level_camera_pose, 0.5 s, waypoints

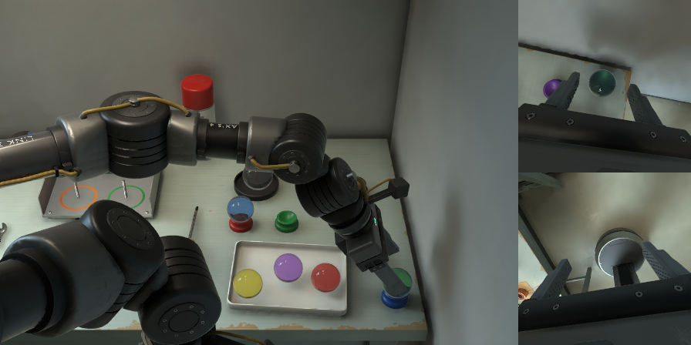R -79 699 425, 0 100 0, -1 0 -100, 110. L 213 872 801, 57 82 0, -1 1 -100, 74. Camera 954, 0 64 77, 100 1 0
R480675356500600500499500400110 L553718450557582500499501400074

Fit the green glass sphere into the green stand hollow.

L556728450557582500499501400074
